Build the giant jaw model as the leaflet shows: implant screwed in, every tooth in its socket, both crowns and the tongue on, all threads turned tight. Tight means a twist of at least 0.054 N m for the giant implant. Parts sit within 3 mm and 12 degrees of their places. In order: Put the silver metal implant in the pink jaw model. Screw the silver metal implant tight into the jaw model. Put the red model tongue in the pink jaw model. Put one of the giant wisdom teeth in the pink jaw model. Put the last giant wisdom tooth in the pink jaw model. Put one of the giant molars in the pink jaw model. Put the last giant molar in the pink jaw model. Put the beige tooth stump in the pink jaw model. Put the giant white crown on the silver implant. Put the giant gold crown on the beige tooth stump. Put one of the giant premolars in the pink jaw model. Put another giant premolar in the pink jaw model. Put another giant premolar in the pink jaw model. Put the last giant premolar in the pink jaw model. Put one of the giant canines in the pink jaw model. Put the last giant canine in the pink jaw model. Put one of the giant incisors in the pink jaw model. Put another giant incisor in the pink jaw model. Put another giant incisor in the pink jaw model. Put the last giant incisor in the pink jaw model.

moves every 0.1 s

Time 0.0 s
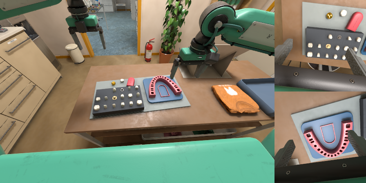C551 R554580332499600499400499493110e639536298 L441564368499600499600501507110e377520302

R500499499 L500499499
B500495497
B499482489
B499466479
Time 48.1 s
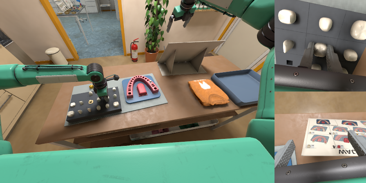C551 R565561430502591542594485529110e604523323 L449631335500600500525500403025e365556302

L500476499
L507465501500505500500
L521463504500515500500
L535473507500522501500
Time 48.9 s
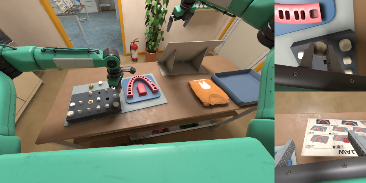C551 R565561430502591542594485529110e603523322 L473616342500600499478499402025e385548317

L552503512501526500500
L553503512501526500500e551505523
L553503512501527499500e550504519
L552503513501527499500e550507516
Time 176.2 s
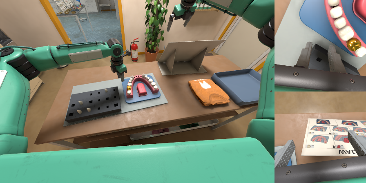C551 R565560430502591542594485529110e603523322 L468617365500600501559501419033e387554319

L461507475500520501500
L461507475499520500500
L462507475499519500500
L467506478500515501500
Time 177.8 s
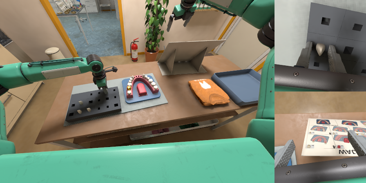C551 R565561430502591542594485529110e603523322 L445629350500600500525500403033e366560303

L500502499
hold
hold
L500499499500500500467
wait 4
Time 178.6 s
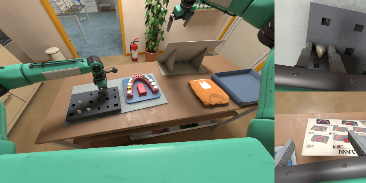C551 R565560430502591542594485529110e603523323 L445630350500600500525501403024e366561303

hold
hold
hold
L500491499
L500476499
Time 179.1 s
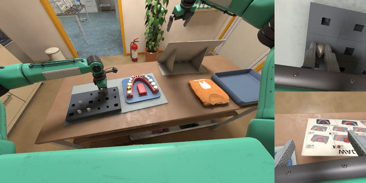C551 R565560430502591542594485529110e603523322 L445629350500600500525500403017e366560303

L505462501500502500500e504481503
L513456506500506500500
L524463513500509500500
L537478520500511500500
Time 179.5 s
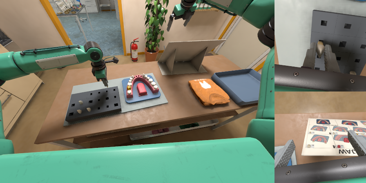C551 R565560430502591542594485529110e603523323 L450613353500600501518501402017e370552306

L545491525500512500500
L548495527500512500500e548497533
L548495527501512500500
L548495527501512500500
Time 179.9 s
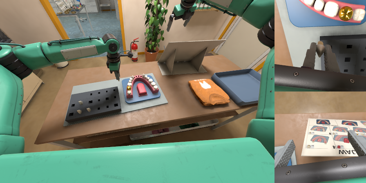C551 R565560430502591542594485529110e603523322 L469610364500600500500500400017e388551319

L548496527501512500500
L547497527501512500500
L547498527501512500500e554500517
L547499527501512499500e555501514
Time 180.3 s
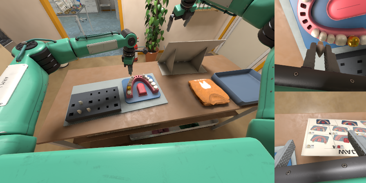C551 R565560430502591542594485529110e603523322 L489609376499600499483499402017e410551328

L543500525501511499500
L535502520501508500500
L522502514502505500500
L509500506
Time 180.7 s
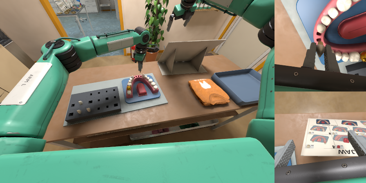C551 R565560430502591542594485529110e603523322 L504610385499600500471500404017e428552331

hold
hold
L499499499
L500503499
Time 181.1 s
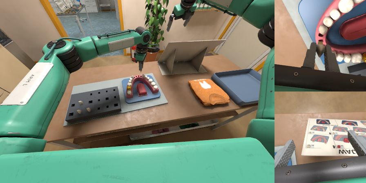C551 R565560430502591542594485529110e603523322 L505610386500600501470501405017e429552331

L499511499
L498516498
L499518498
L499516499
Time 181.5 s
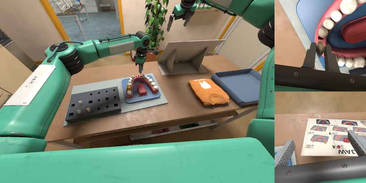C551 R565560430502591542594485529110e603523322 L505616385500600501470501405017e428556331

L499514499e504507501
L499513499e504506501
L499515499e504508501
L499516499
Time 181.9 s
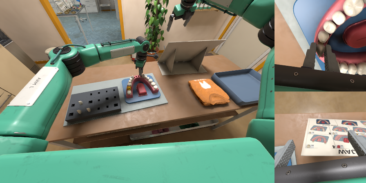C551 R565560430502591542594485529110e603523322 L505622385500600501470501405017e429558332

L499514499
L499509500
hold
hold
